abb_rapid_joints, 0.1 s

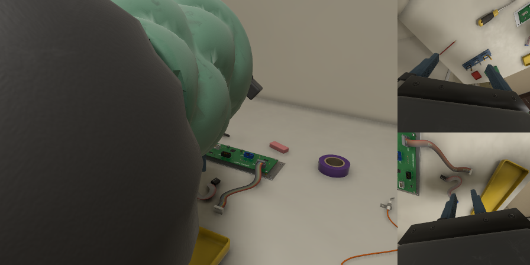R joints 106 10 -102 90 -74 81 85, 744 178 95, 0 0 -100, -13 -99 0, 33. L joints 139 -11 115 100 44 74 109, 629 626 310, 0 0 -100, 0 -100 0, 110. Torso joints 542. Camera 646 -388 431, 15 88 -45, 98 -17 -1
T_ROB_R: MoveAbsJ [105.9,9.7,-102.4,90.1,-74.5,80.8,85.2], vmax, fine, tool0;
T_ROB_R: g_MoveTo 33.0;
T_ROB_L: MoveAbsJ [139.0,-11.2,114.9,100.3,43.5,73.9,108.7], vmax, fine, tool0;
T_ROB_L: g_MoveTo 110.0;
Set_torso [541.6];

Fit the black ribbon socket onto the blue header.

T_ROB_R: MoveAbsJ [105.6,7.0,-103.8,87.0,-74.1,79.0,101.9], vmax, fine, tool0;
